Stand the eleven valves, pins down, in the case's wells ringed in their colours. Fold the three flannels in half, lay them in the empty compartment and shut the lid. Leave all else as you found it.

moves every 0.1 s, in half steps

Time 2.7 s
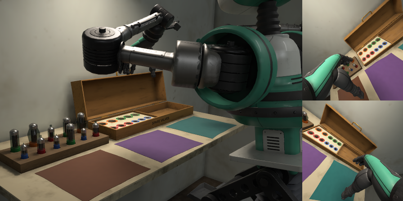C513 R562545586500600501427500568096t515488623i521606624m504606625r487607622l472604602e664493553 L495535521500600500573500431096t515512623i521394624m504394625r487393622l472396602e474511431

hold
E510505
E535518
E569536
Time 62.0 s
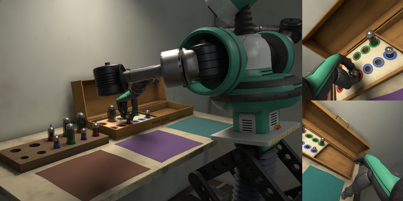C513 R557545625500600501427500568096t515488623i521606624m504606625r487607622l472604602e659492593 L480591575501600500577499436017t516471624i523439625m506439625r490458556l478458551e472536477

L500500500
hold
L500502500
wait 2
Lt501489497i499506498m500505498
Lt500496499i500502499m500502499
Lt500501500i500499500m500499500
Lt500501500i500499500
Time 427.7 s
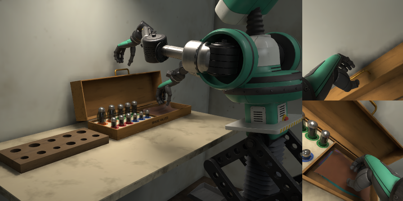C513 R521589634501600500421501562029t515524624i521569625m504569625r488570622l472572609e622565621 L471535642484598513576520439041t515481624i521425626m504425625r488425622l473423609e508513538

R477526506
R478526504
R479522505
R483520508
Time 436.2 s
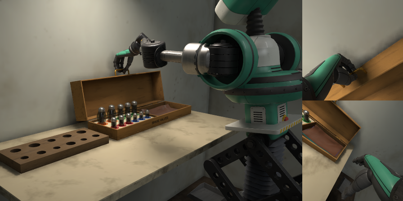C513 R592561658500600501422500562096t515488623i521603625m504606625r487607621l472602604e681549615 L468547645479596517575527440003t515462625i521443625m504445625r488448622l472443609e506519537

Lt500498500i500505500m500504500
Lt500500499i500505500
Lt500493497i500501499m500501499r500503499l500501500
Lt501484494i499504497m500502498
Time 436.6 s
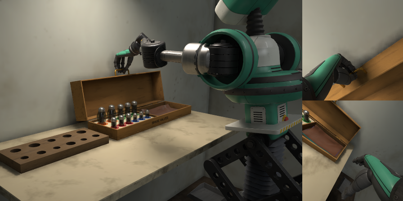C513 R592561658500600501422500562096t515488623i521603625m504606625r487607621l472602604e681549615 L468547645479596517575527440000t515461624i521448625m504449625r488449622l472446609e506519537

Lt502477491i499507496m500504497l500501499
Lt502477491r500503499l501502499
Li499507497
L498498499502500501500l501502500
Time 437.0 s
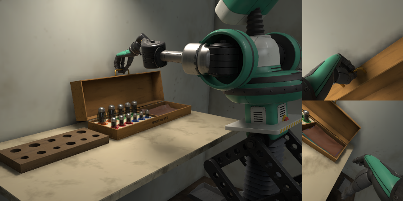C513 R592560658500600501422500562096t515488623i521603625m504606625r487607621l472602604e681549615 L468547645479596517575527440000t515458624i521449624m504451623r487450622l472445609e506519537

L502498497r501504498
L505496493502498501500
L510494490502498501500t503481492l501504499
L516492487503498502500i500508497
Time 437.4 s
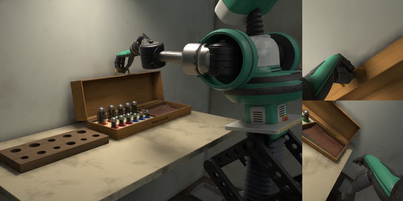C513 R592561658500600500422500562096t515488623i521603625m504606625r487607621l472602604e681549615 L469547644478596518575528440000t515457624i520448624m504451623r487450622l472444610e505520535

L521490483503498502500
L524490480505498503500
L527490478504498505500
L529492476504498505500
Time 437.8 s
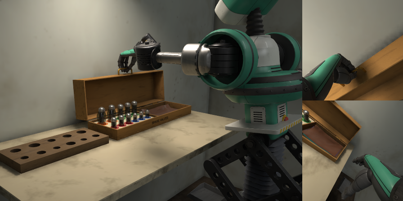C513 R592561658500600500422500562096t515488623i521603625m504606625r487607621l472602604e681549615 L473545640475595520574532440000t515457624i521448624m504451623r487450622l472444610e501521530

L529492476505498503500
L527494478503500502500
L526496479503500502500
L521496483503498502500r501503499e491496484
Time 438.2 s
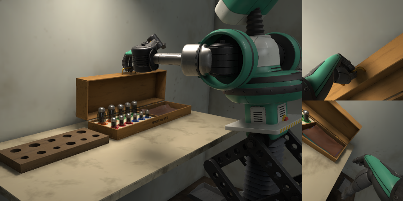C513 R592561658500600500422500562096t515488623i521603625m504606625r487607621l472602604e681549615 L479544636472593522572536441000t515457624i521448624m504451623r487450622l472444610e498522526

L517496485
L512498489502498501500
L509498494
hold
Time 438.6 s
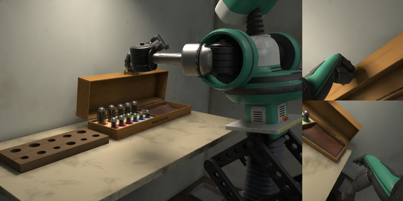C513 R592561658500600500422500562096t515488623i521603625m504606625r487607621l472602604e681549615 L481544634470593523572538442000t515457624i521448624m504451623r488451622l472444610e496522524

hold
L501498498
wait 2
L505498496
L507498493503498499500l501505499
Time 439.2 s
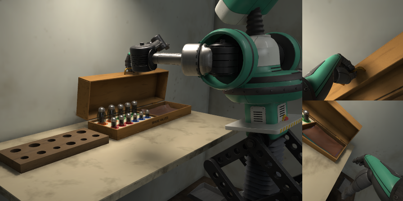C513 R592561658500600500422500562096t515488623i521603625m504606625r487607621l472602604e681549615 L482544633471593523572537442000t515457624i521448624m504451623r488451622l472444610e496522524

L512498489503498502500
L516500487503498502500
L522502481503500502500
L527502478505500503500t503480491
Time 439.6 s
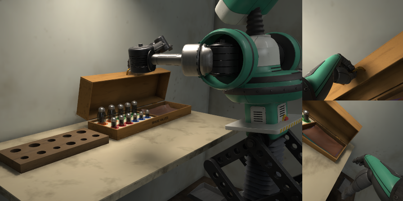C513 R592561658500600500422500562096t515488623i521603625m504606625r487607621l472602604e681549615 L486544630469592525571540442000t515457624i521448624m504451623r488451622l472445610e495523522

L531506475505498503500
L534508475507498505500
L536510472505498506500e493504485
L538512470505498506500
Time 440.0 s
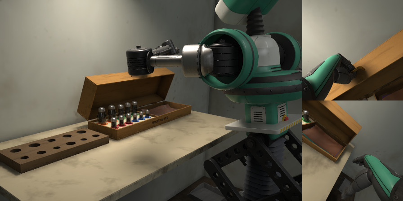C513 R592561658500600500422500562096t515488623i521603625m504606625r487607621l472602604e681549615 L493546625464589529569546444000t515456623i521448624m504451623r488452622l472444610e493524518

L539516468505498506500r500502499
L539518468505498506500
L540520469505498506500
L540522469505500506500t503481492
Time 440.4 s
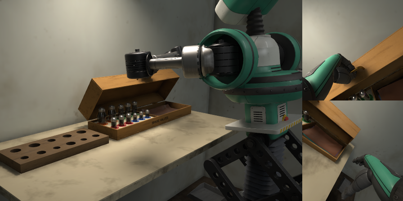C513 R592561658500600500422500562096t515488623i521603625m504606625r487607621l472602604e681549615 L501550618460586532567551446000t515456623i521448624m504451623r488452621l471445610e493527516

L538526470505500506500e499512494
L536528472505498506500e501510498
L535530473505498506500
L535532473505498506500
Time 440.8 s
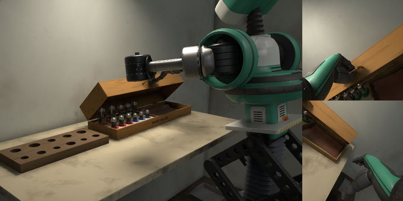C513 R592560658500600501422500562096t515488623i521603625m504606625r487607621l472602604e681549615 L508557613456582536564557448000t515456623i521448625m504451623r488453621l471445610e492530514

L532534474505498506500
L531536475505498506500
L530536477507498505500
L527536478507500505500e505518503
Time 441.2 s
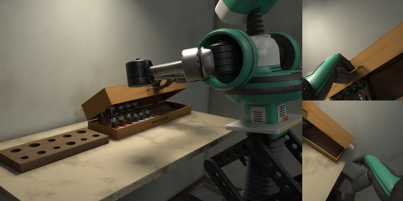C513 R592561658500600500422500562096t515488623i521603625m504606625r487607621l472602604e681549615 L514565608452579539562562451000t514456624i521448625m504451623r488453621l472445610e494535514

L525536481505500506500e507516505
L521536483504498505500e508518506
L520534485504498505500e508520506
L519534486504498505500e509520508
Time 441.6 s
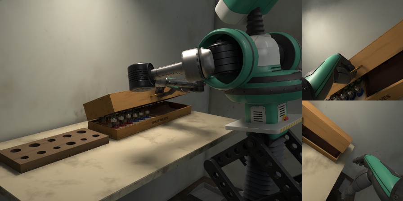C513 R592561658500600500422500562096t515488623i521603625m504606625r487607621l472602604e681549615 L518572604449575541559566453000t515456623i521448625m504451623r488453621l472445610e495539515

L516532487505498503500
L515530489505500503500
L512530489504500505500
L511528491504498505500
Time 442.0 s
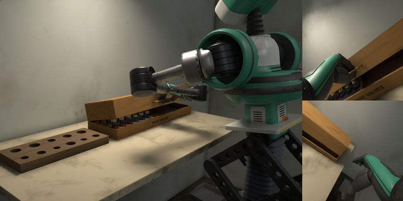C513 R592561658500600500422500562096t515488623i521603625m504606625r487607621l472602604e681549615 L520579603446572543556569455000t515456623i521448625m504451623r488453621l472445610e497543516

L510524492503498502500
L510524492503500502500
L507520493503500502500
L507518493e505506506
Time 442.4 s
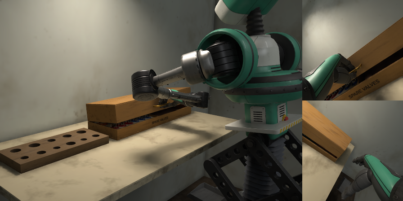C513 R592561658500600500422500562096t515488623i521603625m504606625r487607621l472602604e681549615 L522584602445570545555571456000t515456623i521448625m504451623r488453621l472445610e498547516

L506514495503498502500
L505512496
L505512496
L505510496502500501500
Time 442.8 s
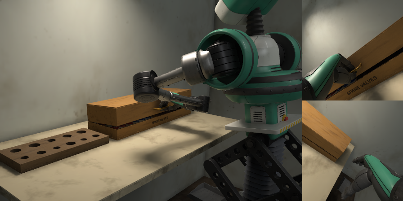C513 R592561658500600500422500562096t515488623i521603625m504606625r487607621l472602604e681549615 L522588601443569545554572457000t515456623i521448625m504451623r488453621l472445610e499548517

L505508496
L505508496
L504506498502498501500
L504504498
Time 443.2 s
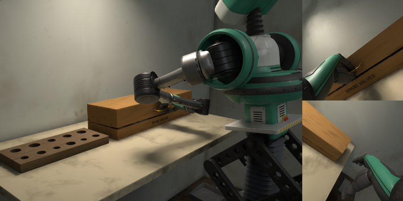C513 R592561658500600500422500562096t515488623i521603625m504606625r487607621l472602604e681549615 L522590601442568546553574458000t515456623i521448625m504451623r488453621l472445610e500549518

L504504498
L504502498
L504500498
hold
L504498498
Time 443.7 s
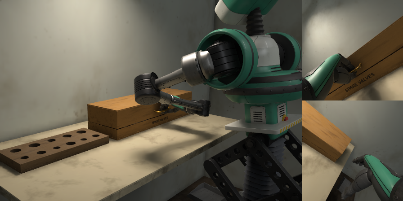C513 R592561658500600500422500562096t515488623i521603625m504606625r487607621l472602604e681549615 L523591601442568546553574458000t515456623i521448625m504451623r488453621l472445610e500550518

hold
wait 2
L504498498
L504500498
L504502498
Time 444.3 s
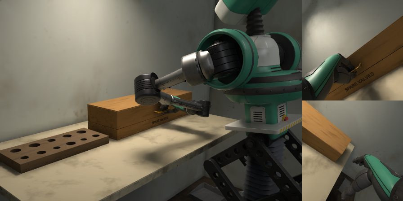C513 R592561658500600500422500562096t515488623i521603625m504606625r487607621l472602604e681549615 L523591601442568546553574458000t515456623i521448625m504451623r488453621l472445610e501550518

L504502498
L504502498
L504504498
hold
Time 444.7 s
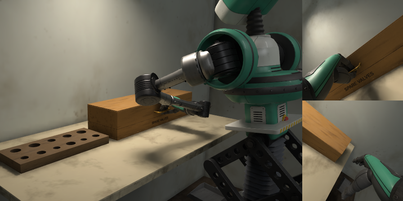C513 R592561658500600500422500562096t515488623i521603625m504606625r487607621l472602604e681549615 L523592601442567546553574458000t514455623i521447625m504450624r488453621l471445610e501551518

L502504497m501503499
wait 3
L504502498500500500500t502486494i500508497m500502499r500499500l501503499
Lt501498498i500500499m500495500r499493501l500498499
Lt501513501i500490500m500489501r498482503l500491499
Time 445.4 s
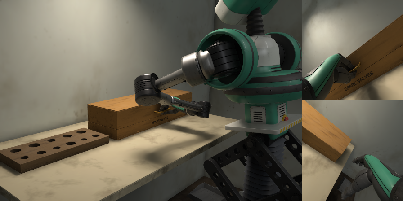C513 R592561658500600500422500562096t515488623i521603625m504606625r487607621l472602604e681549615 L523592601442567546552574458000t515454623i521446625m504449624r488451621l471443610e501551517

L501502498t500518502i500488501m500485502r500481502l501489499
Li500490501m500489501r501488500l501491499
Lr501496498
Lt500503500m500494501
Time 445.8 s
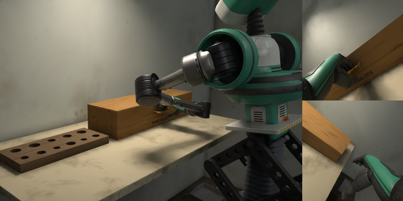C513 R592560658500600501422500562096t515488623i521603625m504606625r487607621l472602604e681549615 L524592600442567546553574458021t515471625i521434626m504438624r488433622l472432609e501551518

Lm500494502
Lm499493502
hold
Lm499492502
hold
L496498499m500492502
L497496501
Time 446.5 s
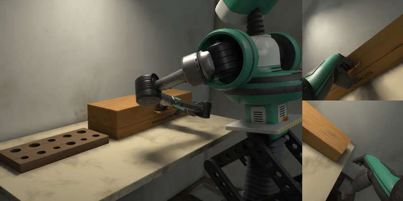C513 R592560658500600501422500562096t515488623i521603625m504606625r487607621l472602604e681549615 L524592600442567546553574458023t515472625i521434626m504435625r488433621l472431609e501551518

L497496501m500492502
L498496499
L498494499m500493501
L499494497
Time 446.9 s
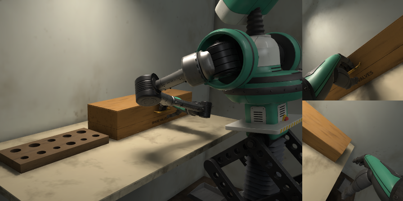C513 R592560658500600501422500562096t515488623i521603625m504606625r487607621l472602604e681549615 L524592600442567546553574458025t515472625i521434626m504432626r488433621l472431609e501551518

L501492498
L502492497m500497501
L506490495e499492504
L510488492m500502500
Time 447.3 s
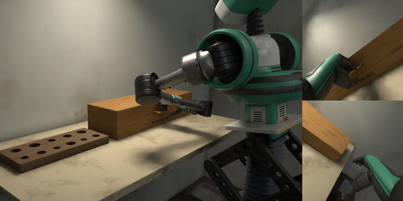C513 R592560658500600501422500562096t515488623i521603625m504606625r487607621l472602604e681549615 L525590599442567546553574458027t515472625i521434626m504429626r488433621l472431609e501550518

L513486492m500505499
L512486489m500505499
L512484489
L512484489
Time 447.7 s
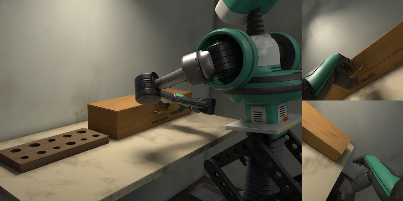C513 R592561658500600500422500562096t515488623i521603625m504606625r487607621l472602604e681549615 L528587597442567546553574458024t515473625i521434626m504434626r488433621l472431609e501550518

L511486491e501508496
hold
hold
hold
L502490497t500505500i500495500m500495500r500495500l500495500
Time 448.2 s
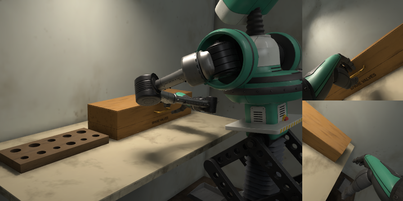C513 R592561658500600500422500562096t515488623i521603625m504606625r487607621l472602604e681549615 L529586596442567546553574458024t515473625i521434626m504434626r488433621l472431609e501551518

L506480492498500496500t500510500i500489500m500490500r500489500l500490500e496506488
L506472487496500495500t500515500i500485500m500485500r500488500l500486500e497512479
L509468484496500495500t500517500i500483500m500484500r500486501l500483500e499518477
L509466484498500496500t500518500i500483500m500483500r500484500l500486499e500518478
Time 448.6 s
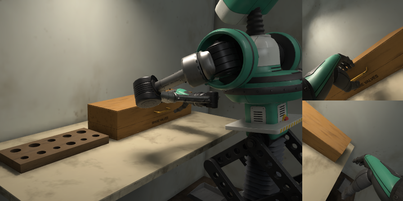C513 R592560658500600501422500562096t515488623i521603625m504606625r487607621l472602604e681549615 L530580593444570545555571456054t515487625i521418626m504419626r488420622l472415610e500553514

L507468486496500495500t500518500i500483500m500482500r500483500l500488497e502522479
L507468486496500495500t500517499i500486500m500482500r500482499l500488494e505520482
L507468486496500495500t500513498i500491499m500486499r500485500l500490495e507522483
L507466486498500496500i500493498l499491495e510522485
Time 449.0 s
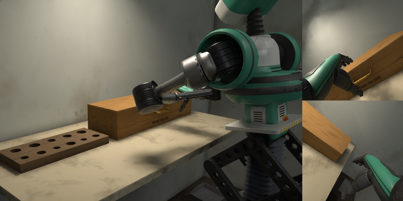C513 R592560658500600500422500562096t515488623i521603625m504606625r487607621l472602604e681549615 L532574590447573543557568454096t515509624i521399626m504396626r487397622l473402605e501557510

L507468486496500495500r500496500l499494497e511524488
L507468486496498495500e514522490
L507468486496498495500e515522493
L509466484495500497500e520530492
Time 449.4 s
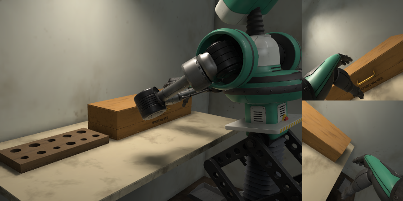C513 R592560658500600501422500562096t515488623i521603625m504606625r487607621l472602604e681549615 L534567587450577540560564453096t515512623i521394624m504393625r487393622l472396602e504562508

L509470484495500497500e527540489
L506474487498500496500e531538490
L506480492499500497500e526530494
L503488495e517518497
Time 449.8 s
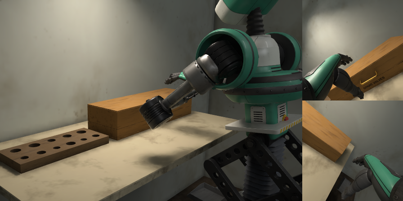C513 R592561658500600501422500562096t515488623i521603625m504606625r487607621l472602604e681549615 L535562584452579539562561451096t515512623i521394624m504393625r487393622l472396602e509569506

hold
hold
hold
hold
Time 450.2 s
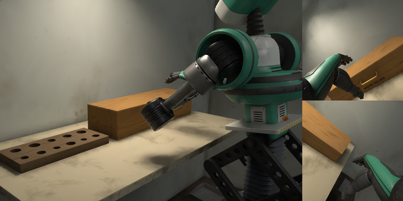C513 R592560658500600501422500562096t515488623i521603625m504606625r487607621l472602604e681549615 L536561584452579539562561451096t515512623i521394624m504393625r487393622l472396602e510570506

hold
hold
hold
hold
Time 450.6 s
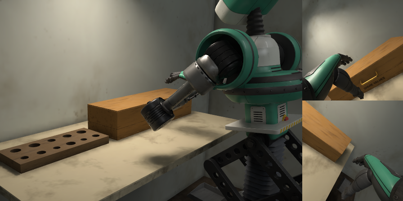C513 R592561658500600501422500562096t515488623i521603625m504606625r487607621l472602604e681549615 L536561584452579539562561451096t515512623i521394624m504393625r487393622l472396602e510570506

hold
hold
hold
hold
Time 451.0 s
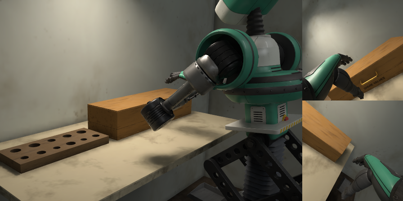C513 R592561658500600501422500562096t515488623i521603625m504606625r487607621l472602604e681549615 L536561584452579539562561451096t515512623i521394624m504393625r487393622l472396602e510570506

done
